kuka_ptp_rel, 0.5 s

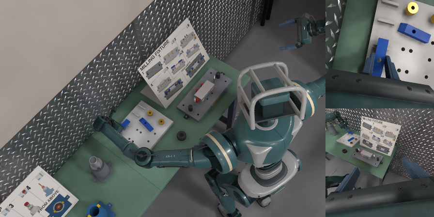R joints 4 70 58 121 -61 95 -20, 317 -352 401, 61 60 -52, 77 -60 21, 110. L joints 66 54 -60 44 -80 85 -87, 548 472 51, 14 -43 -89, -95 -31 0, 26. Torso joints 375. Base. Camera -376 571 1721, 46 -18 -87, -53 -84 -11

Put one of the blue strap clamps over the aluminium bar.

R: PTP_REL {A1 0.01, A2 0.11, A3 -0.09, A4 -0.06, A5 0.01, A6 -0.08, A7 0.00}
L: PTP_REL {A1 -1.77, A2 7.00, A3 -1.96, A4 27.46, A5 1.42, A6 -5.55, A7 20.36}
L: GRIP(14.6)
